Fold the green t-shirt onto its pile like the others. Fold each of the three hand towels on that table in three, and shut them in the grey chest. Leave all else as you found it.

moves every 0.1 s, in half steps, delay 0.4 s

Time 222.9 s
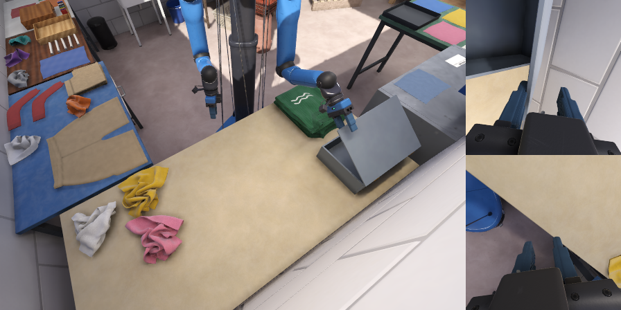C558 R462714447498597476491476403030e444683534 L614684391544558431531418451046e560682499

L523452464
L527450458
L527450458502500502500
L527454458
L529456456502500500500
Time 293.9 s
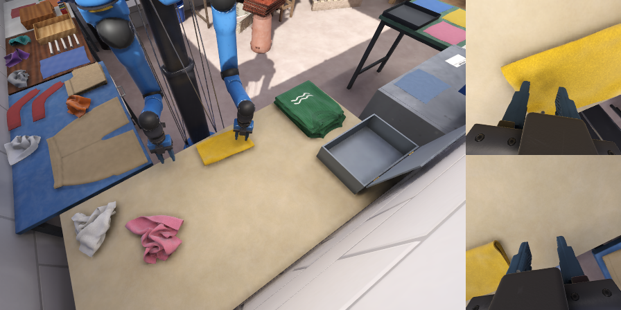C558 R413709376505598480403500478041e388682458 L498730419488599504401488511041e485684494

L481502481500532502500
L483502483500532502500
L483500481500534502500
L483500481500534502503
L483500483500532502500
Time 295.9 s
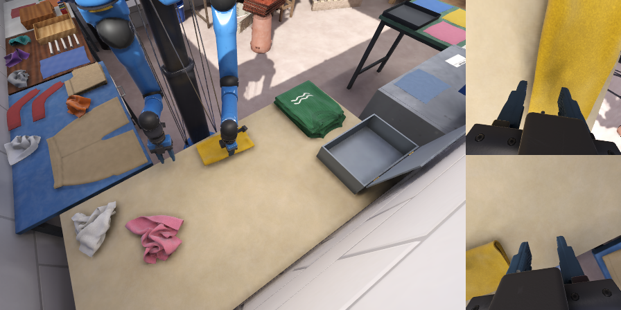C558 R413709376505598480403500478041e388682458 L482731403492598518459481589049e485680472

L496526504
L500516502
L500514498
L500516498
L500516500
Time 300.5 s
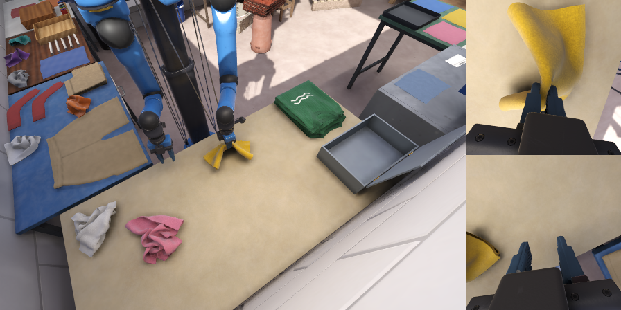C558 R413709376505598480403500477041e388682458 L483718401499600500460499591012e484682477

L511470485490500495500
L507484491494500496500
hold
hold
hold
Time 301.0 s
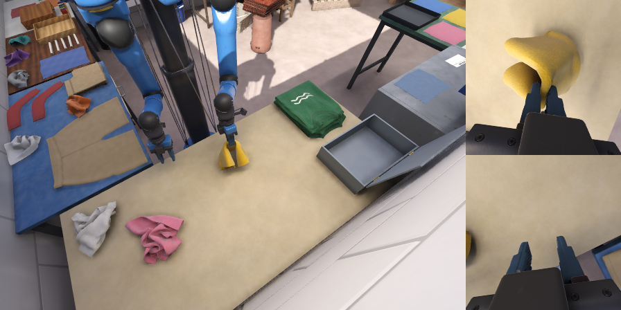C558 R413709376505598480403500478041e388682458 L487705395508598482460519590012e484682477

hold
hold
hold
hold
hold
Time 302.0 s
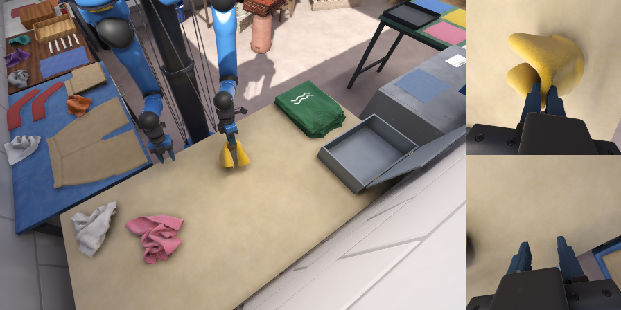C558 R413709376505598480403500478041e388682458 L488704394508598481461521590012e484682477

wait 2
L512492495500498500500
L525484488498498498500
L543478479498498498500
L554474474496496498500
L558470474496496498500
L560470477496496496500
L560470477496496496500
L560472477496496496500
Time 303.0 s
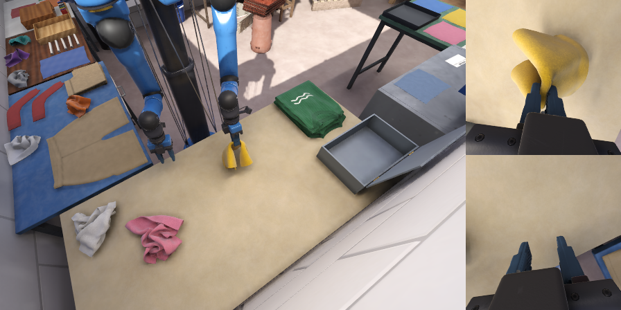C558 R413709376505598480403500478041e388682458 L496700390509597479459523588012e486680472

L563472479494496496500
L563472479494496496500
L563474479496496496500
L563474481496496496500
L565474481494496496500
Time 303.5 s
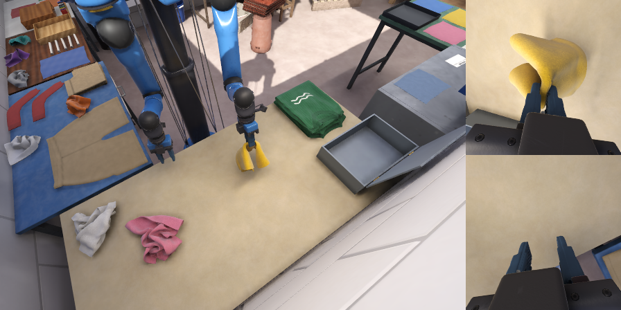C558 R413709376505598480403500478041e388682458 L513692384512596476456527586012e491678465

L563474481494496496500
L563474483496496498500
L563474483496496498500
L563476481
L563476481498498498500
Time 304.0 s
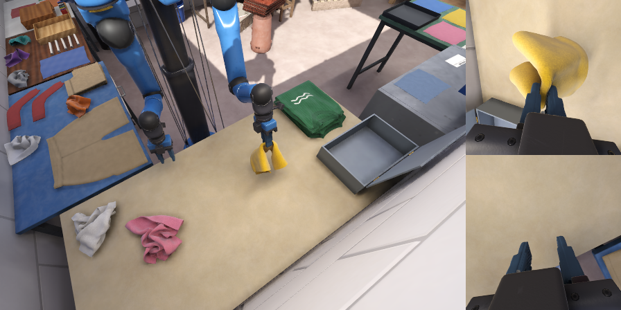C558 R413709376505598480403500477041e388682458 L529686379516595472454532583012e497675459

L563476483
L565476485498498498500
L565476485
L563476483500498498500
L563476483
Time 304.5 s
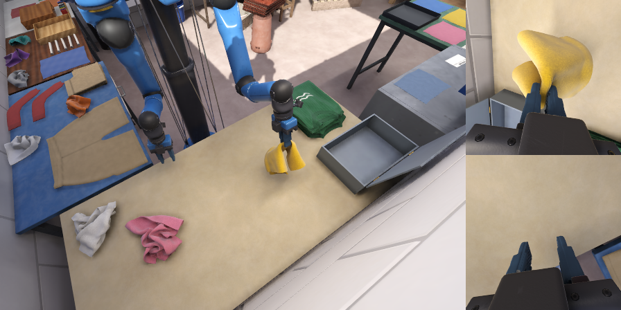C558 R413709376505598480403500477041e388682458 L548679373517594470452534581012e508668450

L563478485498498500500
L551482488498498500500
L536486493
L518492497
hold
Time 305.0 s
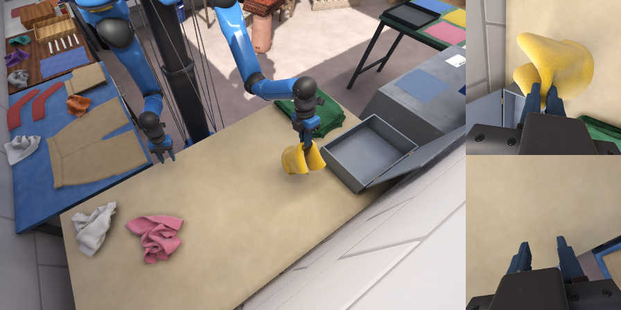C558 R413709376505598480403500477041e388682458 L566673369518594470451535580012e518659444

hold
hold
hold
B500502500
B501508500
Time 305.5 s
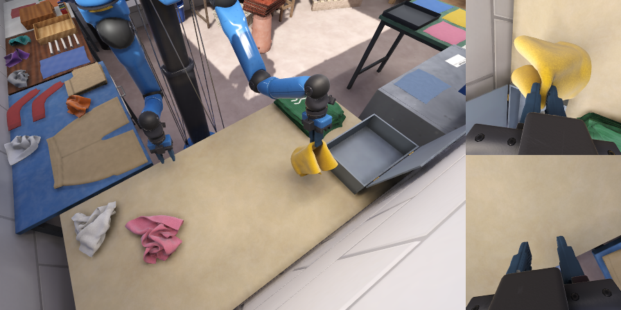C558 R413709376505598480403500477041e388682458 L571671368519594470451535580012e521656443

B502517500
B503526501
B503535501
B504543501
B505549502
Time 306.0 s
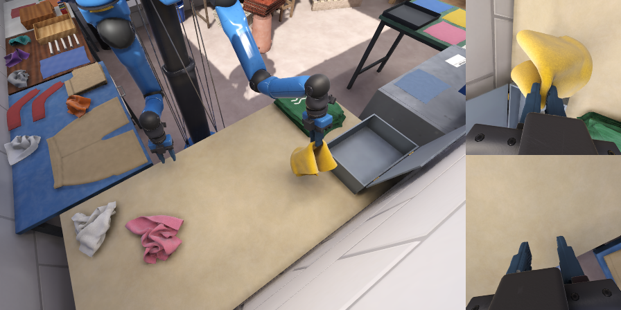C558 R415709377505598480403501477041e391682459 L573671369519593470451536580012e524656444

B506554502
B506558501
B506561501
B506562502
B506562502
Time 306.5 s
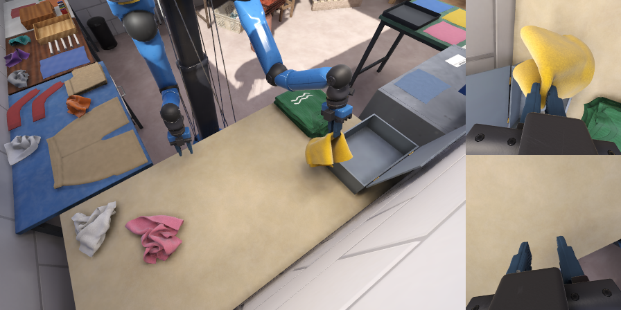C558 R438709388505598480403500477041e413682470 L596671381519593470450535579012e546656456

B506560502
B506557502
B505552502
B505546501
B504539501
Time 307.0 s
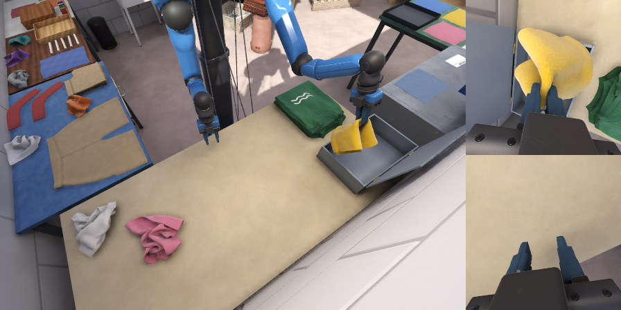C558 R470709403505598480403500476041e443682485 L628671397519594470450535579012e577656472

B503531501
B502523501
B502513500
hold
L494496496500498498500
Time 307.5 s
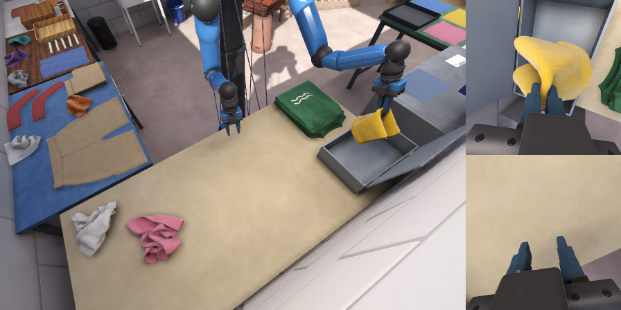C558 R492709414505598480403500476041e465682496 L650671409519594470449535579012e599656483

hold
hold
hold
hold
hold
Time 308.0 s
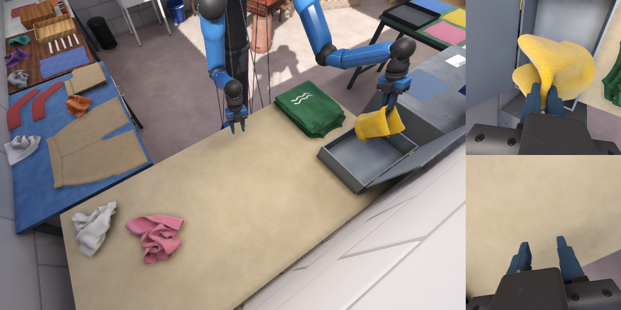C558 R494709415505598480403500476041e468682497 L652671410520593470449536578012e601656485

hold
hold
hold
hold
hold
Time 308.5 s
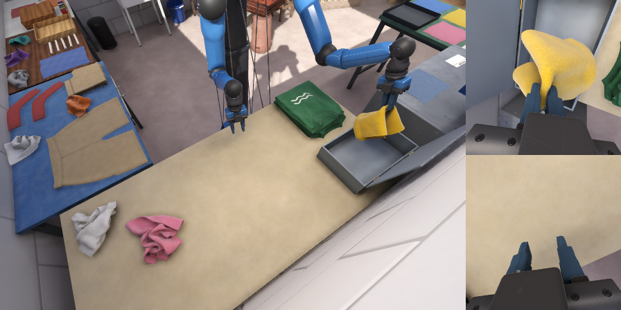C558 R495709416505598480403500476041e468682497 L653671411520593470449536578012e602656485

hold
hold
hold
hold
hold
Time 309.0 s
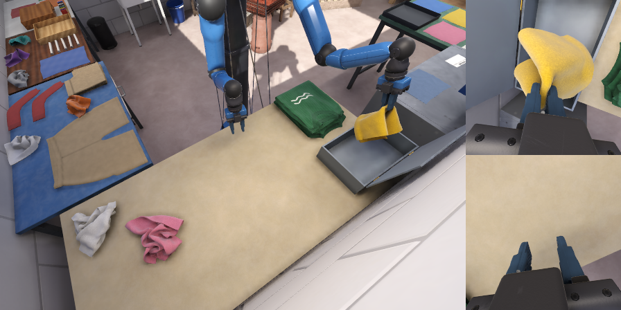C558 R495709416505598480403500476041e468682497 L653671410520593470449536578012e601656485

hold
hold
hold
hold
hold
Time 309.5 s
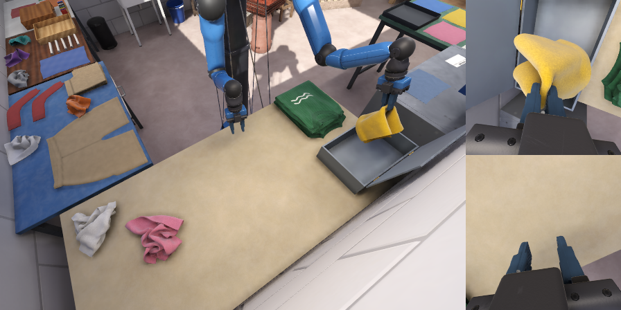C558 R494709415505598480403500476041e468682497 L653671410520593470449536578012e601656485

hold
hold
hold
hold
hold
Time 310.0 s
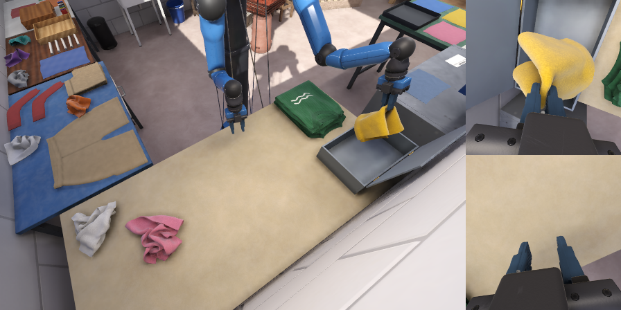C558 R494709416505598480403500476041e468682497 L653671410520593470449536578012e601656485

hold
hold
hold
hold
hold
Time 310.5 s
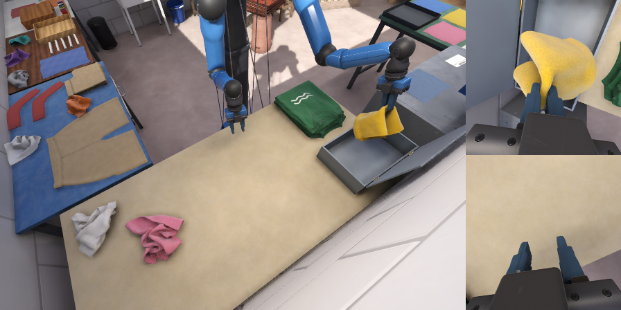C558 R495709416505598480403500476041e468682497 L653671410520593470449536578012e601656485

hold
hold
hold
hold
hold
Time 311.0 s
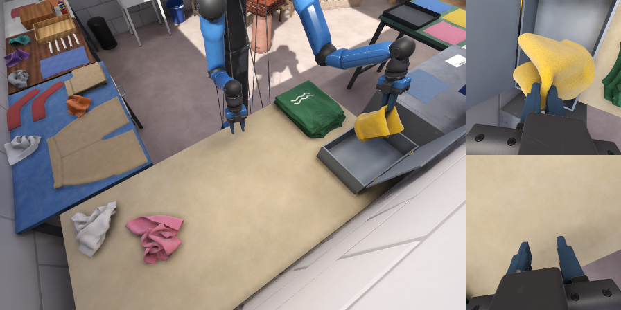C558 R495709416505598480403500476041e468682497 L653671410520593470449536578012e601656485

hold
hold
hold
hold
hold
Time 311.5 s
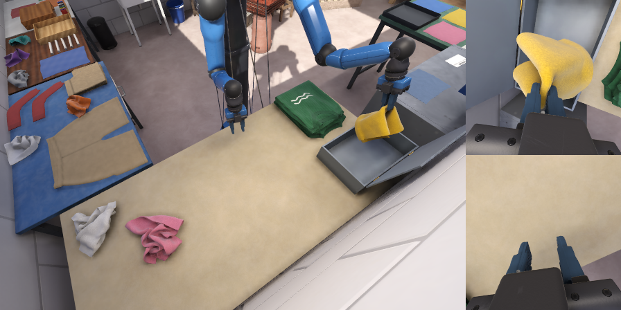C558 R495709416505598480403500476041e468682497 L653671410520593470449536578012e601656485

hold
hold
hold
hold
hold
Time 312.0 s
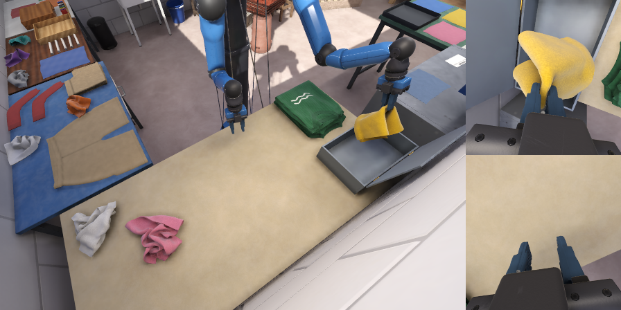C558 R495709416505598480403500476041e468682497 L653671410520593470449536578012e601656485

hold
hold
hold
hold
hold
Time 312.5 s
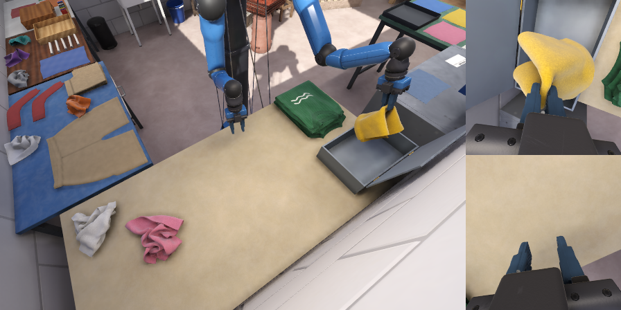C558 R495709416505598480403500476041e468682497 L653671410520593470449536578012e601656485

hold
hold
hold
hold
hold
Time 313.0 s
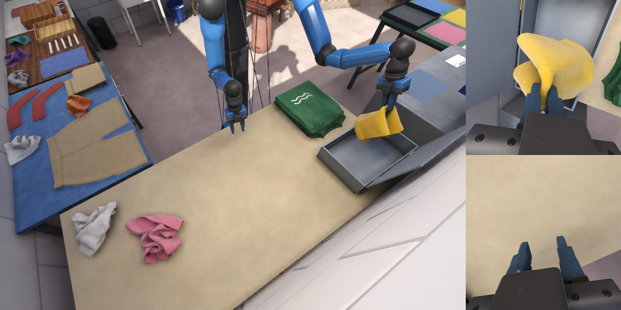C558 R495709416505598480403500476041e468682497 L653671410520593470449536578012e601656485

hold
hold
hold
hold
hold
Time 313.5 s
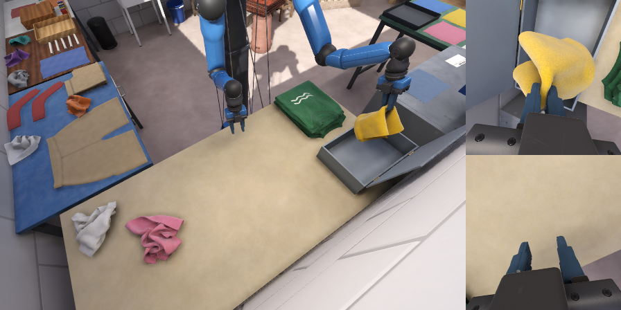C558 R495709416505598480403500476041e468682497 L653671410520593470449536578012e601656485

hold
hold
hold
hold
hold
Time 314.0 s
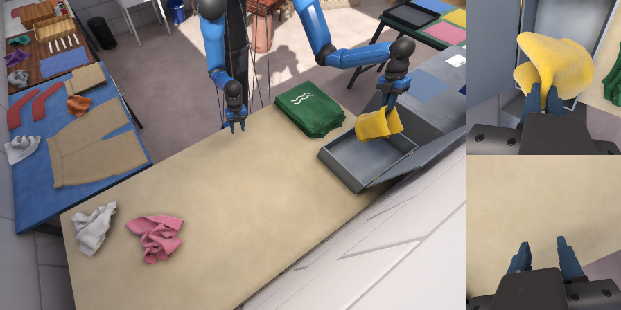C558 R495709416505598480403500476041e468682497 L653671410520593470449536578012e601656485

hold
hold
hold
hold
hold
L501502492
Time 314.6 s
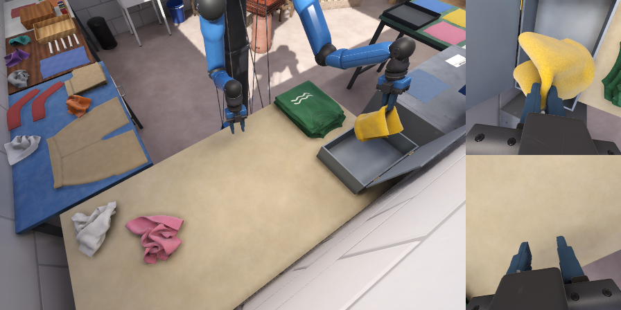C558 R495709416505598480403500476041e468682497 L653671410520593470449536578012e601656485

L505508482
L508514471
L511518465
L511522465
L510524467
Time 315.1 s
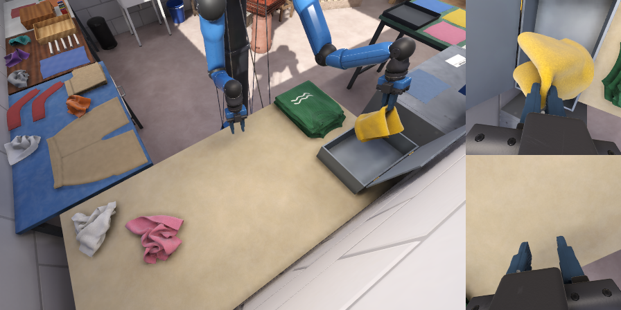C558 R495709416505598480403500476041e468682497 L653671410520593470449536578012e602656484

L510524469
L512526471
L512528475
L512530479
L514532479
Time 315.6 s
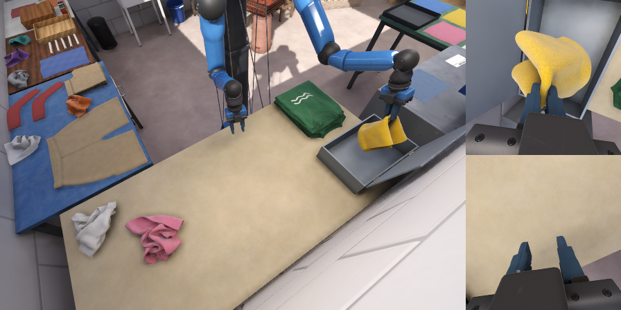C558 R495709415505598480403500476041e468682497 L656678400520594470449535578012e603651479

L515536481498500498500
L511538483
L509538485498500498500
L507538487496500498500
L507538491
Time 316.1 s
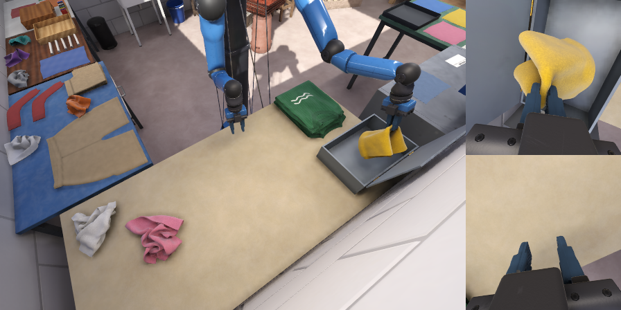C558 R495709416505598480403500476041e468682497 L660687393520593470449536578012e605646476

L506540494496500498500
L504540494
L502542498498500498500
L498540500
L493540509500500500500
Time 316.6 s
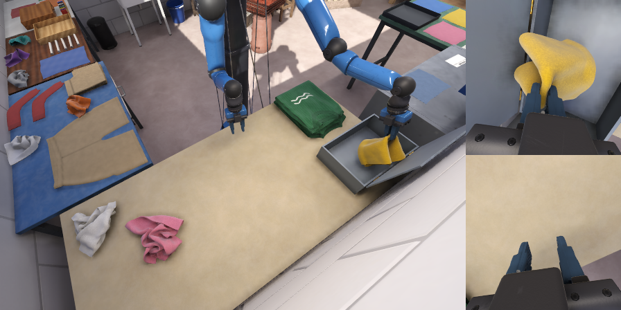C558 R494709416505598480403500476041e468682497 L662698390521592468450538577012e606644475

L489536515502500502500
L489528517502500502500
L491520515502500502500
L495510508
hold
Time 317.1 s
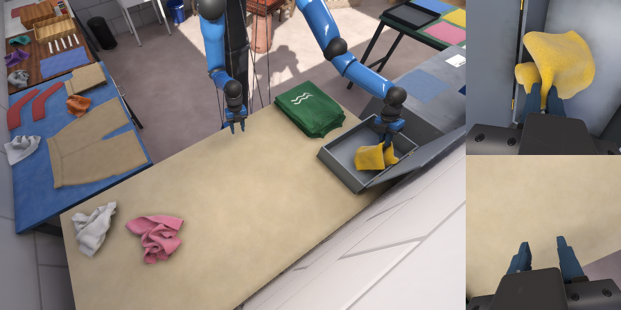C558 R495709415505598480403500476041e468682497 L662708390521592467450539577012e605645475

hold
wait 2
L496504506502500500500
L495512510
L491518515502500502500
L487520519502500502500
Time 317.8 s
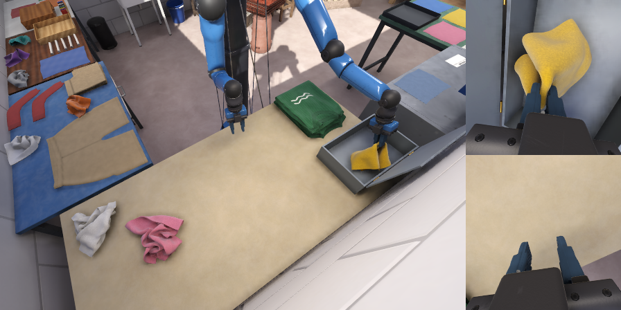C558 R495709415505598480403500476041e468682497 L660713392520593468449538578012e604647477

L486524521502500502500
L486526523504500502500
L486524521504500502500
L486524521502500502500
L486522521502500502500
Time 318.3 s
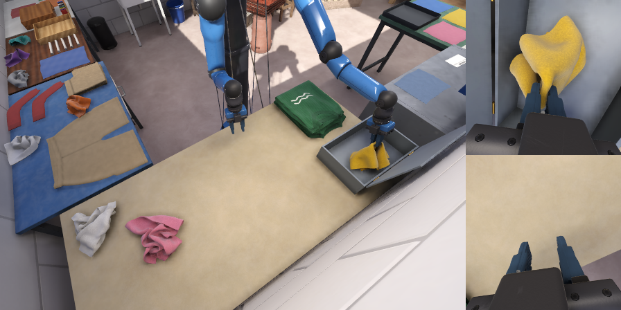C558 R495709416505598480403500476041e468682497 L658717396519593470449536578012e602652480

L488522521502500502500
L489518517502500502500
L491512513502500502500
L494506506
hold
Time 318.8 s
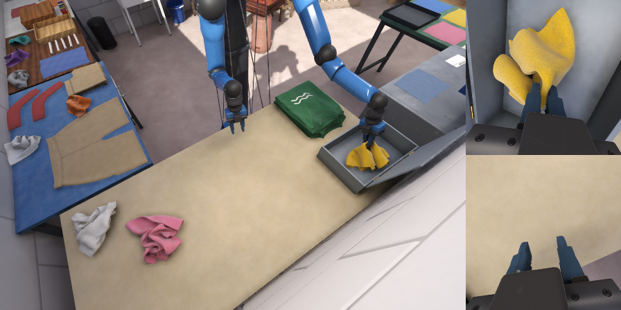C558 R495709416505598480403500476041e468682497 L654724402518595473448533579012e600657484

hold
hold
hold
L500500502
L498502504
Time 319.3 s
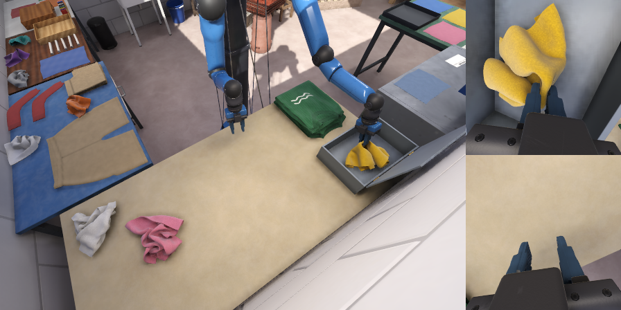C558 R495709416505598480403500476041e468682497 L652727404517595474448531580012e599659485

L496506506502500502500
L495510510504500502500
L491516513504500504500
L487520517504500504500
L489518519504500504500
L487518519506500504500
